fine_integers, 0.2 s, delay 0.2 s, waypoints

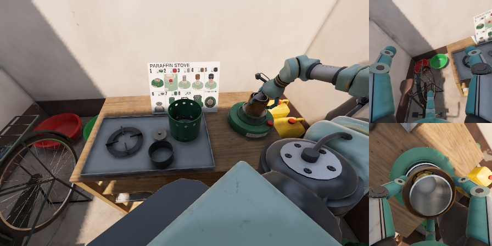R 302 -725 1017, 31 -11 -94, -33 -94 0, 90, tips 0 -56 147, 46 27 147, -43 25 146. L 474 309 1393, 86 -38 -35, -39 -92 5, 142, tips 0 82 147, 71 -41 147, -71 -41 147. Base. Head -38 49. Camera 85 -50 1515, 52 -41 -75, -62 -78 0
30242,-72484,101738,30010,-5055,5046,9032,0,-5640,14663,4602,2661,14651,-4327,2491,14636,47392,30933,139348,23394,-4373,16127,14210,0,8201,14657,7110,-4103,14653,-7108,-4103,14654,0,0,0,-6683,8500

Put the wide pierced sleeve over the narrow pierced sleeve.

30195,-72450,101264,29936,-5017,5234,7545,0,-4787,14613,3554,1913,14550,-3225,1743,14486,47399,30901,139356,23337,-4497,16057,14210,0,8201,14656,7111,-4104,14652,-7111,-4105,14652,-33,-2,7,-6668,8500
